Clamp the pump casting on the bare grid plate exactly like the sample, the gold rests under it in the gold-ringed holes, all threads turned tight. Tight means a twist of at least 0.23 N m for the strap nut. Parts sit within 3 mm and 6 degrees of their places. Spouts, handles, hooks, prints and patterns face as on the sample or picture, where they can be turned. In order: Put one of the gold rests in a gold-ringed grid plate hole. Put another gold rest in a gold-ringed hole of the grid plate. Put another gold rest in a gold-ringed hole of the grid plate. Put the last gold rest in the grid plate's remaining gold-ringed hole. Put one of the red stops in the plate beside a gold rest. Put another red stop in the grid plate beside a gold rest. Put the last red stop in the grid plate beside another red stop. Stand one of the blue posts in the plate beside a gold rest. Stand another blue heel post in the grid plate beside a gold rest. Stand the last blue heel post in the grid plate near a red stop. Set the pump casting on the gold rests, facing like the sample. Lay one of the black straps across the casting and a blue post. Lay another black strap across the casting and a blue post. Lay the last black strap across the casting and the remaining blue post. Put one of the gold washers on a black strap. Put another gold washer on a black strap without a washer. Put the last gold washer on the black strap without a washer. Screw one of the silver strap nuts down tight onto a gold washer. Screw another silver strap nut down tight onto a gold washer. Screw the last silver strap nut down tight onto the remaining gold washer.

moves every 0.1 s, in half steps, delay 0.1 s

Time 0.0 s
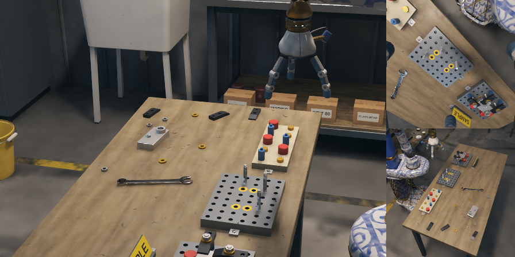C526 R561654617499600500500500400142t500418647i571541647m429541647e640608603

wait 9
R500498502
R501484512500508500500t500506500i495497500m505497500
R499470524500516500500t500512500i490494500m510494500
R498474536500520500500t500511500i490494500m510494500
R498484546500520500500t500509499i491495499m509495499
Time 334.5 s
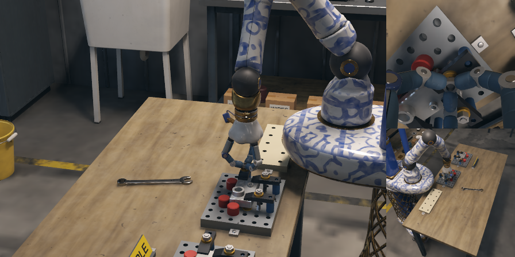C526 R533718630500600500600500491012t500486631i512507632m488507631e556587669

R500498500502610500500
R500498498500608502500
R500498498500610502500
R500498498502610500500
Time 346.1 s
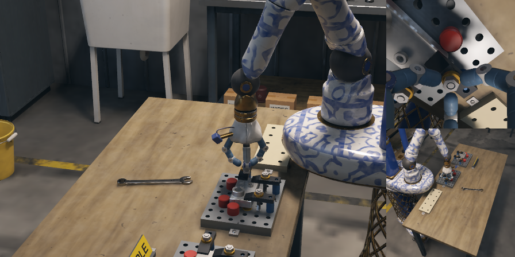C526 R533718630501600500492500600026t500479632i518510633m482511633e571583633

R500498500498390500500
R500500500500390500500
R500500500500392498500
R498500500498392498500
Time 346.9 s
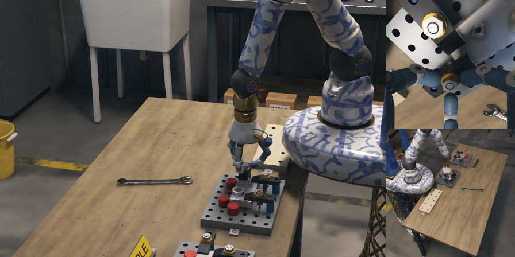C526 R533718629500600500402500482026t500479632i518510633m482511633e566582645

R500500500500392498500
R500500500498392500500
R500500502498392500500
R500500502500392498500
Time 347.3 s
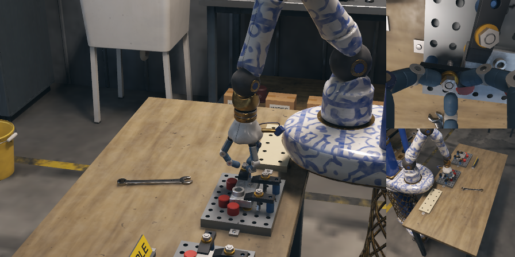C526 R532718629500600500448500415026t500479632i518510633m482511633e563583651

R502500500500392498500
R502500500498390498500
R500500502498390500500
R500500502500392500500
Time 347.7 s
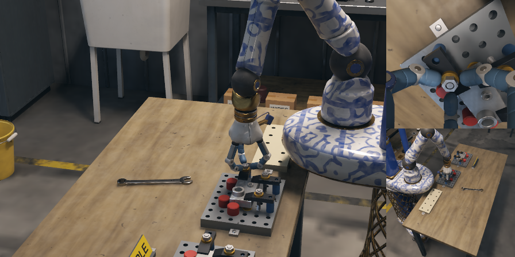C526 R533718629501600500528500404026t500479632i518510633m482511633e560584658

R502500500500392498500
R500498500498390498500
R500500502498390500500
R500500500500392500500
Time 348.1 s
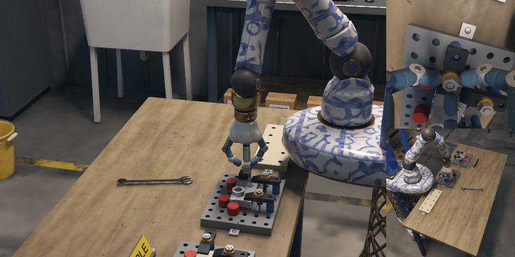C526 R533718630501600500590499457026t500479632i518510633m482511633e557586665

R502500500500392498500
R500500500498394498500t500503500i497499500m502498500
R500500500498410500500t500505500i495498500m504497500
R500500500500432500500t500505500i495497500
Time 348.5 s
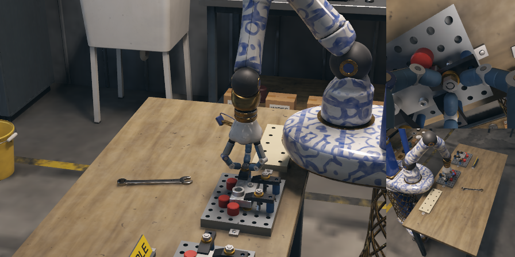C526 R533718630501600500593499537025t500480633i518510633m482511633e554589673

R502500502500462500500t500504500i495497500m504498500
R500500500t500504500i495497500m504498500
Rt500499500i495497500m504498500
R502500500500500500500t500499500i499499499m501500500
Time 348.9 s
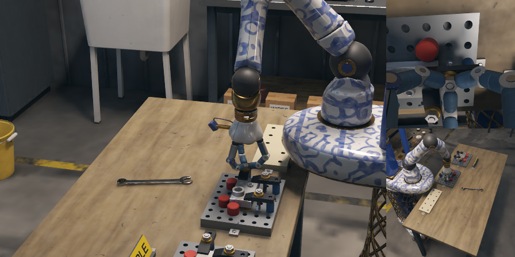C526 R533718630500600500576500565015t500485633i513507633m486508633e553591676

R502500500500504500500t500508494i488493490m511493491
R500500500500528500500t500517487i478488478m521488480
R500500500500556500500t500522482i473485470m526485472
R500498500500582500500t500520485i475486474m524486475
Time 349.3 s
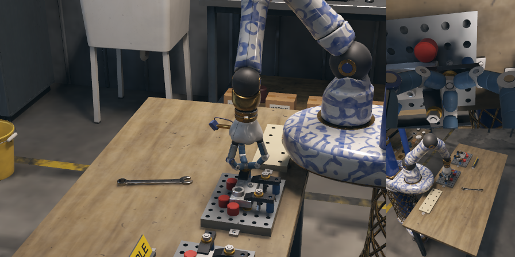C526 R533718630500600500581500558012t500485632i511506632m488507632e553591675

R500498500502602500500m525486475
R500498500502608502500t500520484i474484472m526485473
R500500500502608502500i474484471
R500500500500608500500t500520483
